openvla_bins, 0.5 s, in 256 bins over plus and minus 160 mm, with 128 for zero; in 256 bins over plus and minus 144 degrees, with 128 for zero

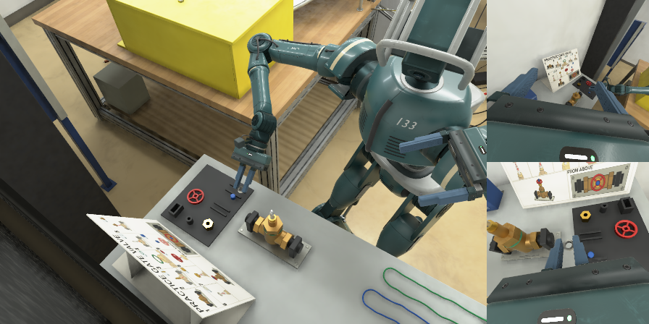R -7 77 1162, -34 93 12, -85 -36 38, 19. L 312 19 679, -94 23 27, -1 -77 63, 110. Base. Camera 1077, -10 -60 -79

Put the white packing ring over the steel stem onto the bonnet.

166 140 48 128 128 128 27 128 128 128 128 128 128 255 128 128 128
